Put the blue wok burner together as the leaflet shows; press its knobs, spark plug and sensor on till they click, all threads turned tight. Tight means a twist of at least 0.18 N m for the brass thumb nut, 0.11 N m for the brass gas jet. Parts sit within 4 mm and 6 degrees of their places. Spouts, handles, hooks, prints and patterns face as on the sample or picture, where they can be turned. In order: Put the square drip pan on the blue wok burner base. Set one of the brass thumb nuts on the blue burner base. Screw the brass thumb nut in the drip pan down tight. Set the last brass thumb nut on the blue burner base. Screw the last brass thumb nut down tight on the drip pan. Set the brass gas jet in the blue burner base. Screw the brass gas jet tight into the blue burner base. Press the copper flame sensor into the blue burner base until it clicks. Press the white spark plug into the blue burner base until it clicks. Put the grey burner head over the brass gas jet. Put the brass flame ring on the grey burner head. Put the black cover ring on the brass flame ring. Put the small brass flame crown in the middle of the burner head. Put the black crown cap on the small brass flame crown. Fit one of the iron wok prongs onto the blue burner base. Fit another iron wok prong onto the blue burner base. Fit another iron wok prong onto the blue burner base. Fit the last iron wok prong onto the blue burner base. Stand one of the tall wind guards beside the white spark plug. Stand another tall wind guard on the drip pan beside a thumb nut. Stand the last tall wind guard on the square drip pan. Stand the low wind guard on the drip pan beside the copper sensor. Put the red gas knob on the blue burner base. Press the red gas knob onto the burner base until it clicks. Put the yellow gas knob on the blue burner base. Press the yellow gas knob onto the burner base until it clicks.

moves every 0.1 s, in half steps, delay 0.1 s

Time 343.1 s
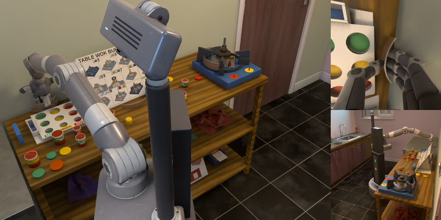C537 R335737588483595525445470578004t500483676i530512679m500511678r470514678e411648499

Rt500511496i500494498m500497498r500494498
Rt500520491i500488496m500493496r500489496
Rt500528486i500484494m500490494r500485494
Rt500526487m500489495
Rm500490495
hold
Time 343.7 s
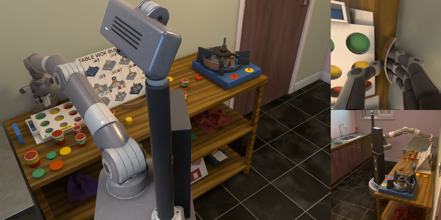C537 R335737588483595525445470578000t500486675i530511678m500507677r470513678e411648499

hold
R500478500
R500456500e509486499
R501432498
R505418497
R515414492
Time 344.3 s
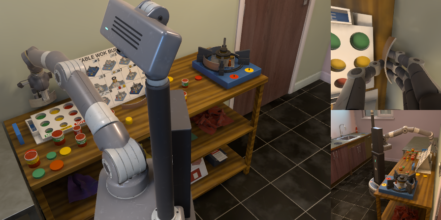C537 R335726588482595525446470578000t500486675i530511678m500507677r470513678e412645498

R530420484500502500500
R554434475498506501500
R573448466498508501500
R587462462498508501500
R591468461498508501500
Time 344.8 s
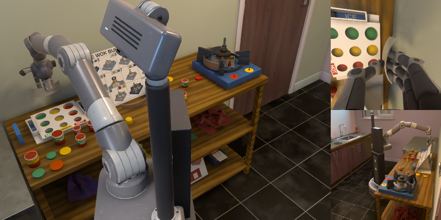C537 R348708581482595525449469581000t500486675i530511678m500507677r470513678e422626491

R594470466498508501500
R596468473498510501500
R598466482496512501500e562450467
R595464489496512501500e559460470
R596462500497512503500e551468472
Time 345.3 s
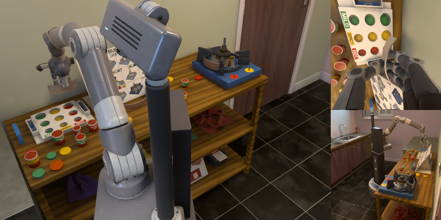C537 R374700573483595525458469585000t500486675i530511678m500507677r470513678e439606479

R594460508497512503500
R591458517495512503500
R582462525496512501500
R563470526498510501500
R541478517498506501500
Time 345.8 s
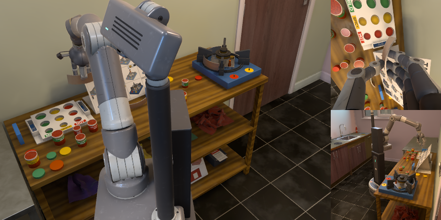C537 R399689577483595525469471590000t500486675i530511678m500507677r470513678e451600472

R520486508
R507496504500502500500
hold
R500500500
Rt500524488i500484493r500485494
B500500507
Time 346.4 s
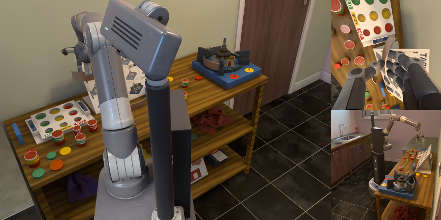C537 R403687578482595525471471591000t500486675i530511678m500507677r470513678e453600472

B500500520
R497498497 B500500536
B500500549
B500500559
R498500499 B500500566
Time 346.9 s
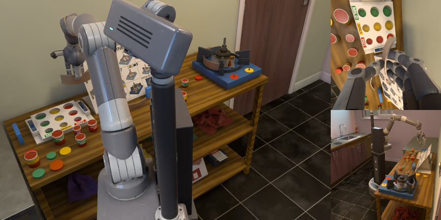C537 R388687570480595523462471588000t500486675i530511678m500507677r470513678e448600469

B500500570
R499498498 B500500571
B500500570
B500500566
B500500558
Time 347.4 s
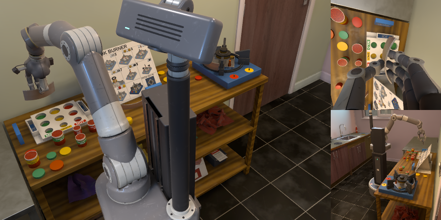C537 R357687544475595518443471577000t500486675i530511678m500507677r470513678e438600460

R501500502 B500500547
B500500534
B500500521
R503498503
B496500500
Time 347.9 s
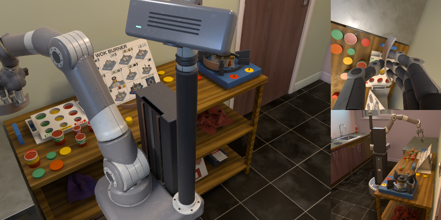C537 R338687520473595513430471565000t500486675i530511678m500507677r470513678e434600453

B490500498
B484500499
B478500500
B472500500
B466500501
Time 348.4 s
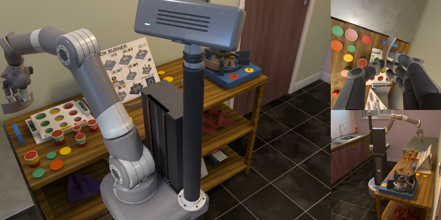C537 R343687523473595513429471565000t500486675i530511678m500507677r470513678e439600456

B461500501
B456500501
B452500500
B447500500
B443500501
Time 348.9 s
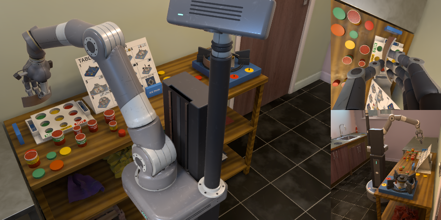C537 R361687535472595513429471564000t500486675i530511678m500507677r470513678e457600469

B439500501
B436500501
B433500501
B431500501
B429500501
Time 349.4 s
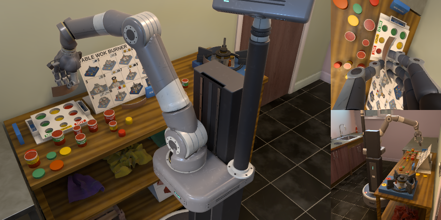C537 R389687555472595513429471564000t500486675i530511678m500507677r470513678e485600489

B428500501
B428500501
B428500501
B428500501
B428500501
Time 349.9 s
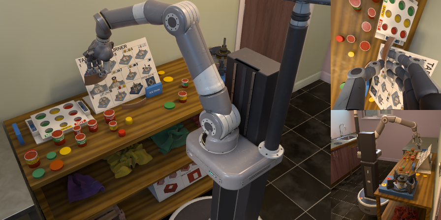C537 R417687575472595512429471564000t500486675i530511678m500507677r470513678e517600511

B430500501
Ri500483492 B432500501
B434500501
B437500500
B441500500
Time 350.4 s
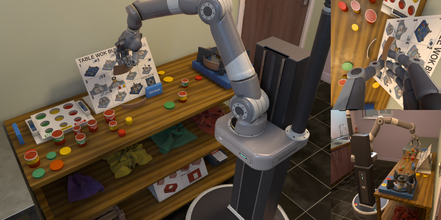C537 R449687597472595512429471564000t500486675i530511678m500507677r470513678e549600533

B444500501
B448500501
B453500501
B458500500
B463500500
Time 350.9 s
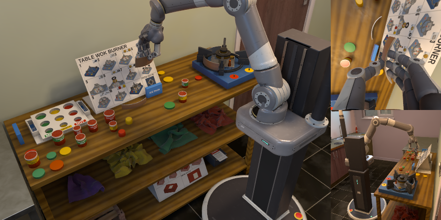C537 R476687616472595512429471564000t500486675i530511678m500507677r470513678e573600551

B469500500
B474500501
B480500500
B486500500
B492500500
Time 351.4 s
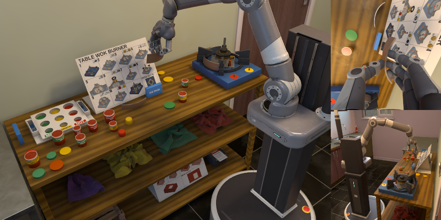C537 R489687625472595512428471564000t500486675i530511678m500507677r470513678e586600560

B497500498
B500500489
B501500475
R503500503 B500500460
B500500448
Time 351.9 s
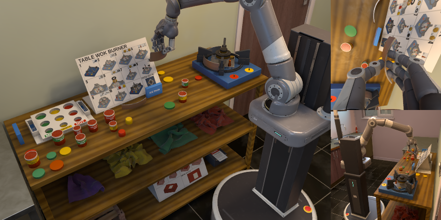C537 R494687631473595513431471566000t500486675i530511678m500507677r470513678e589600563

R503498503500500500500 B500500439
B500500432
B500500428
B500500428
B500500431
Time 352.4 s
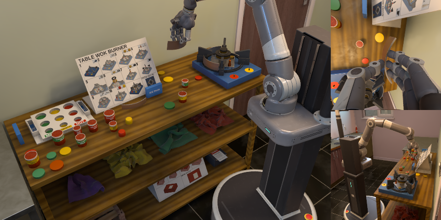C537 R520687662477595519448471580000t500486675i530511678m500507677r470513678e596600573

B500500437
B500500445
B500500456
B500500469
B500500484
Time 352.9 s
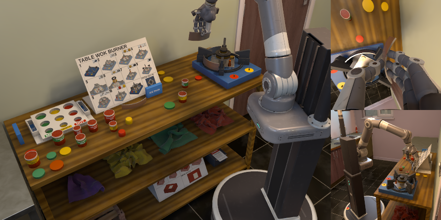C537 R552687684482595524467471590000t500486675i530511678m500507677r470513678e605600580

R497498497
hold
hold
R500500500
hold
